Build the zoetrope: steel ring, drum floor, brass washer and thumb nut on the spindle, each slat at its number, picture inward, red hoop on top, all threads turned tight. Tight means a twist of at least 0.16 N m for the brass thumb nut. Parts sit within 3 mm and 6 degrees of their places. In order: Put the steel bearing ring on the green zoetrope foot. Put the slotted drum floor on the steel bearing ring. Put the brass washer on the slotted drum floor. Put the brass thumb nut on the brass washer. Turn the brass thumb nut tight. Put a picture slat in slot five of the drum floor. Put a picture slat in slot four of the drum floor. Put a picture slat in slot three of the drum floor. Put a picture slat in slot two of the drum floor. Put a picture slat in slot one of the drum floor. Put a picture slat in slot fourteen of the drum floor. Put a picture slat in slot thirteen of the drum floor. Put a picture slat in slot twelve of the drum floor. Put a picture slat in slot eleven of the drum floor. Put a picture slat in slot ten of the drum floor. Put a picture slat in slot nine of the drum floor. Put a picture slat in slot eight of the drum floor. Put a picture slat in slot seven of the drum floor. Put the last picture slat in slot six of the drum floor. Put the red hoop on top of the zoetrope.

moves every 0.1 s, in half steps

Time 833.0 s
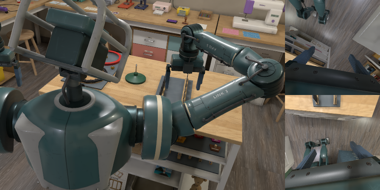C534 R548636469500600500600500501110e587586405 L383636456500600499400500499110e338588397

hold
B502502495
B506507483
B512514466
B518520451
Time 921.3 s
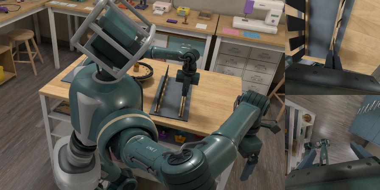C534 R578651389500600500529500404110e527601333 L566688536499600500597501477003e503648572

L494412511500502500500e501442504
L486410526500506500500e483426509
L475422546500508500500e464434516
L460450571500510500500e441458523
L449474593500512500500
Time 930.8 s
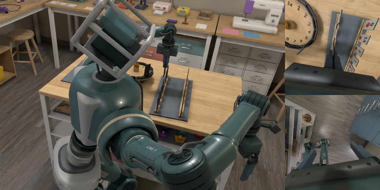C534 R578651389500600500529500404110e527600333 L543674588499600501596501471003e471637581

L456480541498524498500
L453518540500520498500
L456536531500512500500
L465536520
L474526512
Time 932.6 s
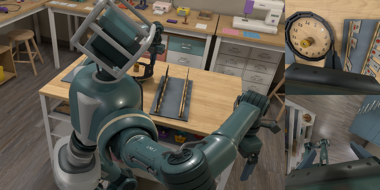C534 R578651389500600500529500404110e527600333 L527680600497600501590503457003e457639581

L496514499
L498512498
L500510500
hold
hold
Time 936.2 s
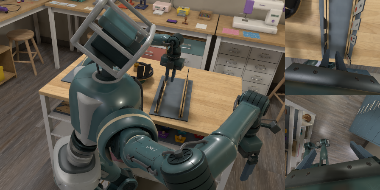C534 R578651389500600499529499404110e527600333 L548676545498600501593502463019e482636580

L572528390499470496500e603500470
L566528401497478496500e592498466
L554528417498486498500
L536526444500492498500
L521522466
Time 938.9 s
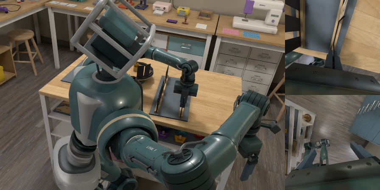C534 R578651389500600500529500404110e527600333 L564696522499600500597501477003e506643570

L498464502
L497464509
L490452528500502500500
L481440549500504500500
L470436571500508500500
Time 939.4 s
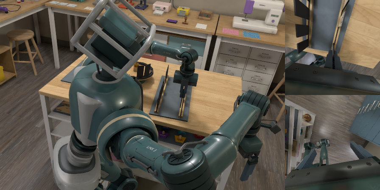C534 R578651389500600500529500404110e527600333 L561683528500600500597500476003e502638573

L463440591500510500500
L463446601500510500500
L461450605500510500500
L459464605502510502500
L458476610502510500500e431496515
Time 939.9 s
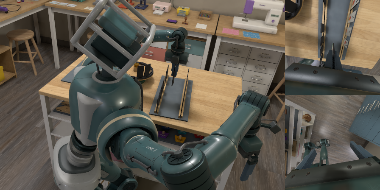C534 R578651389500600500529500404110e527600333 L551669555500600500594500467003e483635580

L459488614500512500500e431496511
L457500614500512500500
L458512610502510500500
L459522603502506500500
L459534591502504500500
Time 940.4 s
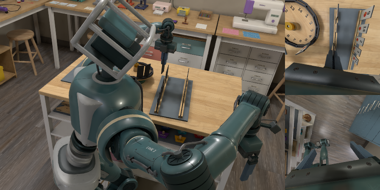C534 R578651389500600500529500404110e527601334 L541669582500600500591500459003e468636582

L462540571
L465534548
L466526529
L474516516
L483510509
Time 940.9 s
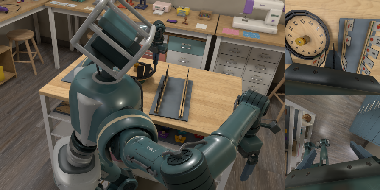C534 R578651389500600500529500404110e527601334 L530678597500600500591500458003e459639581

hold
hold
hold
hold
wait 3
L493500505500500502500
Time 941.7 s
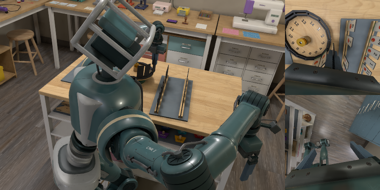C534 R578651389500600500529500404110e527601334 L530679598500600500591500457003e458639581

L487502510501500504500
L484508513501500504500
L485512510501500504500
L491514505
L496514501
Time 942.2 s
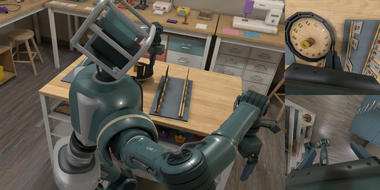C534 R578651389500600500529500404110e527601334 L526681600497600501590503457003e456639581

L498512498
L500508498
hold
L500504500
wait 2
L500500500
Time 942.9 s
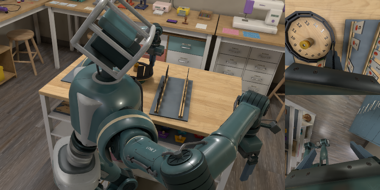C534 R578651389500600500529500404110e527601334 L526682600497600501591503458003e456639581

L500496502
L500490502
L502484502500500498500
L508484497499500496500
L515488492499500496500
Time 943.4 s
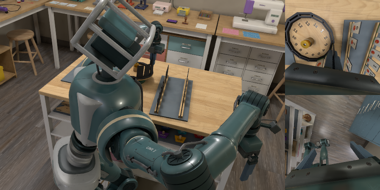C534 R578651389500600500529500404110e527601334 L527679600499600501591501458003e456639581

L516494487
L514496488500500498500
hold
hold
L502500500
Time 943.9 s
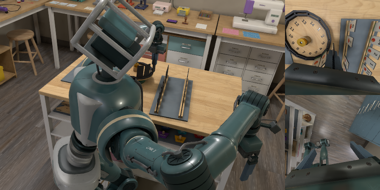C534 R578651389500600500529500404110e527601334 L529679598500600500591500458003e458639581

hold
L500500500
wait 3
L493502505500500502500
L485506510501500504500
L481510511501500504500
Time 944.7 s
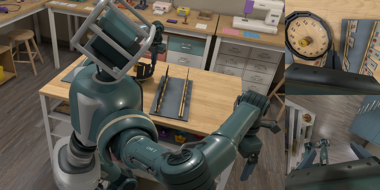C534 R578651389500600500529500404110e527601334 L528679599499600501591502458003e457639581

L483512509501500504500
L488514504
L496514501
L500512498
L500510498
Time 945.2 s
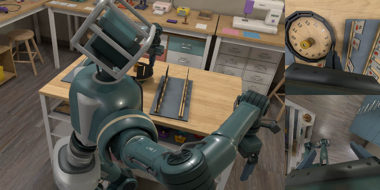C534 R578651389500600500529500404110e527601334 L526683600497600501590503457003e455639581

hold
hold
hold
hold
hold
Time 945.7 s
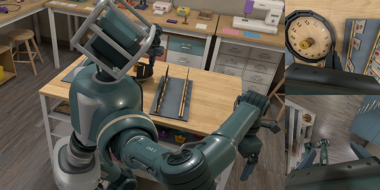C534 R578651389500600500529500404110e527601334 L526683600497600501590503457003e455639581

L500504502
L500508500500502502500
L495508491502514502500
L489504479502528502500
L479500471503540504500
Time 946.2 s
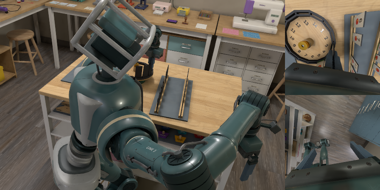C534 R578651389500600500529500404110e527601334 L525684598497600502585504448003e454640581

L474500465503548504500
L475500471503546504500
L479500479503534504500
L486502490502518502500
L495502497500506502500
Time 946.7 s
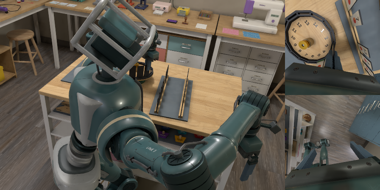C534 R578651389500600500529500404110e527601334 L519684591496600505563507422003e447640579

hold
hold
hold
L498500502500500500511
hold
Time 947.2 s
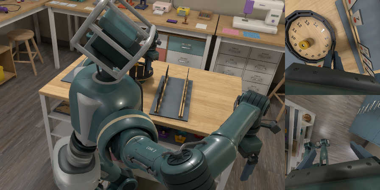C534 R578651389500600500529500404110e527601334 L519685591495600505563507422012e448640579

L500500500
hold
L502498500500500500508
L500488500
L500474500
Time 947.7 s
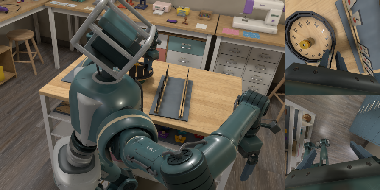C534 R578651389500600500529500404110e527601334 L519684591495600505563507422022e448640579

L502454500
L510440498500496500500
L529442492500488500500e540488508
L553456488498480498497e558486507
L584480481497468496500e580486508
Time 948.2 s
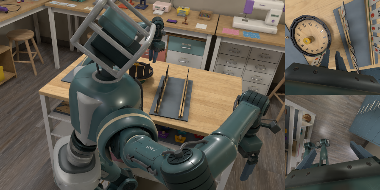C534 R578651389500600500529500404110e527600333 L525670590496600504569506428019e456637581

L606502478497458496500
L618518476497454496500
L620528476497454496500
L619536474497456496500
L615538474499460494500
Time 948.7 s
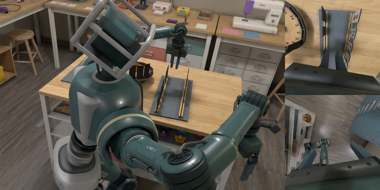C534 R578651389500600500529500404110e527600333 L559676582498600500594502465019e484636579

L604540478501470496500
L586540483499480496500
L559534489500490498500
L532524497
L512514500
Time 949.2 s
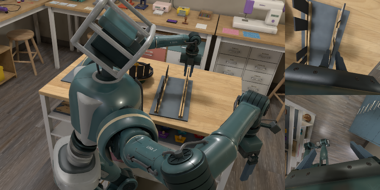C534 R578651389500600500529500404110e527600333 L576684579499600500597501478019e502639573

hold
hold
L500500500
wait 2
L500508498
L500520498
L500538498502500502500
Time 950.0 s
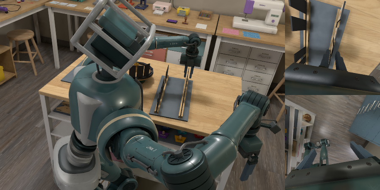C534 R578651389500600500529500404110e527600333 L577687578500600500597500477019e502640573

L498550498
L500548500
L500536502
L500518500
hold
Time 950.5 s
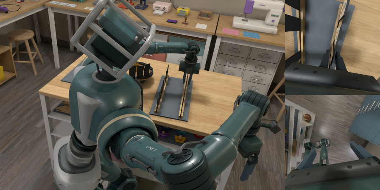C534 R578651389500600500529500404110e527600333 L576697578499600501597501477019e502644573

hold
L500500500500500500481
hold
hold
hold
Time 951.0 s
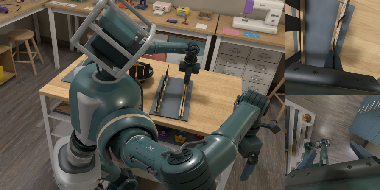C534 R578651389500600500529500404110e527600333 L576697578499600501597501477003e502644573

hold
hold
L500484500
L500470500
L498464500
L492462503500502500500
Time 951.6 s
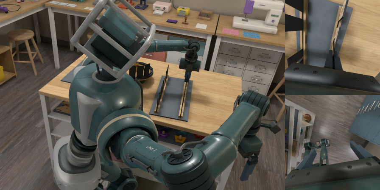C534 R578651389500600500529500404110e527600333 L576692578499600501597501477003e502642573

L475450510500504500500
L456434517498508500500
L435428526498512500500
L418428533500514500500
L404440537500516500500
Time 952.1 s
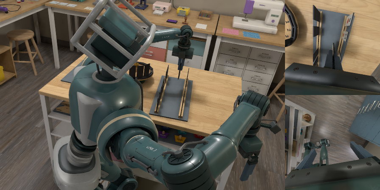C534 R578651389500600500529500404110e527600333 L563675584500600501595501469003e490637578

L401454539500516500500
L405482539498514500500
L411506538498512500500
L424528532500508500500
L441538525
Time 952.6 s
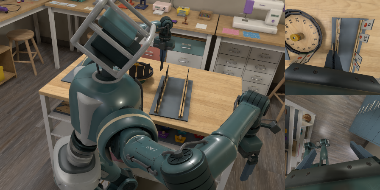C534 R578651389500600500529500404110e527600333 L540671593500600500591500458003e467637582

L456538519500502502500
L466530515
L476518512
L485510508
L492504503
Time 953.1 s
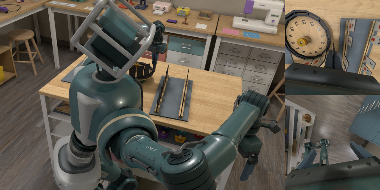C534 R578651389500600500529500404110e527600333 L529679598500600500590500457003e458639581

hold
hold
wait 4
L495502505500500502500
L487504510501500504500
L483508511501500504500
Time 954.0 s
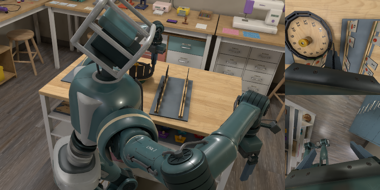C534 R578651389500600500529500404110e527600333 L528679599498600500590502457003e457639581

L485510508503502504500
L490514503
L496514499
L500512498
L500508498
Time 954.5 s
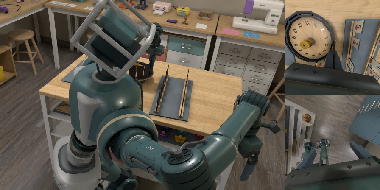C534 R578651389500600500529500404110e527600333 L526682600497600502590504456003e455639581

L500504500
L500502500
hold
hold
hold
L500504500
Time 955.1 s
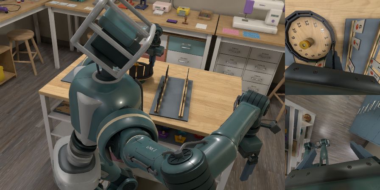C534 R578651389500600500529500404110e527600333 L526683600497600502590504456003e455639581

L500508498500502500500
L497506490500512500500
L489502481500526502500
L481500470503540504500
L474500465503548504500
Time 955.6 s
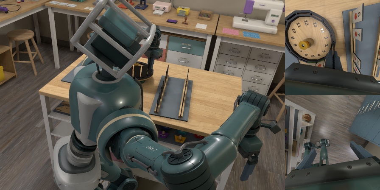C534 R578651389500600500529500404110e527600333 L523684595496600504577506437003e452639580

L475500471503544504500
L481500481502532502500
L488502490500518502500
hold
hold
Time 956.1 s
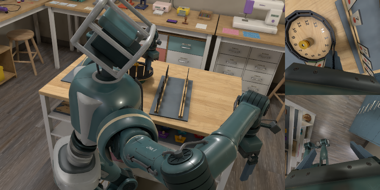C534 R578651389500600500529500404110e527600333 L519684591495600505563507422003e448639579

hold
L500500500500500500511
hold
hold
hold
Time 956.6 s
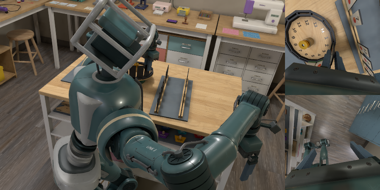C534 R578651389500600500529500404110e527600333 L519684591495600505563507422014e448639579

L500494500502500500508
L500482500
L502464500
L504446497
L517442491498492500500
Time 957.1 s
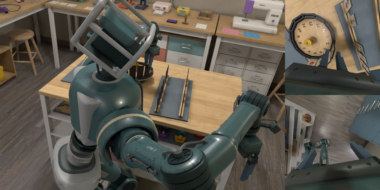C534 R578651389500600500529500404110e527600333 L520675591495600506563507423022e449639580

L537450480498482498500
L566468468498474498497e568490508
L590492456498464498500e586488507
L605514447497456496500e593492502
L609526445497454494500e592496496
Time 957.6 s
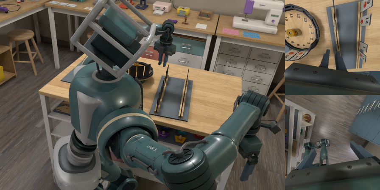C534 R578652389500600500529500404110e527600333 L542672580497600502584504447019e469637582

L611530445497454494500e598504491
L611534447497458494500e601506483
L604538450497466496500e592506478
L590538456499474496500
L566536468500484498500
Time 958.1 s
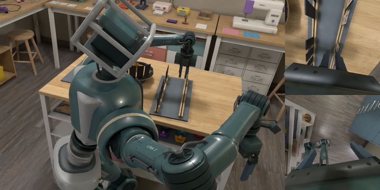C534 R578651389500600500529500404110e527600333 L567680567499600500597501475019e494638577

L540530482
L519518493
hold
L502502500
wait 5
L498500500
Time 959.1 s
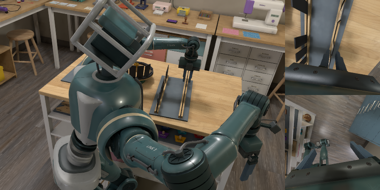C534 R578651389500600500529500404110e527600333 L573685564499600500597500477019e499639574

hold
hold
hold
L500508500
L502520500
L502536500502500502500
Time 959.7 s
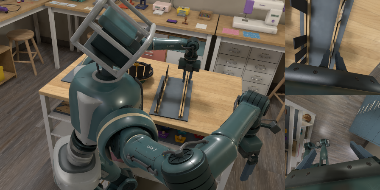C534 R578651389500600500529500404110e527600333 L573687564500600500597500477019e499640574

L500548498
L500546498
L500536500
L500520502
hold
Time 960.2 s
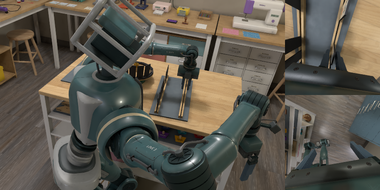C534 R578651389500600500529500404110e527600333 L573697564499600501597501477019e499644574

hold
L500500500500500500481
hold
hold
hold
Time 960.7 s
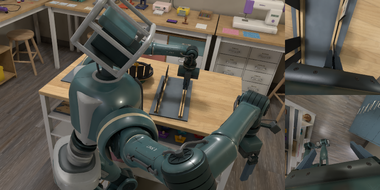C534 R578651389500600500529500404110e527600333 L573697564499600501597501477004e499644574

hold
hold
hold
hold
hold
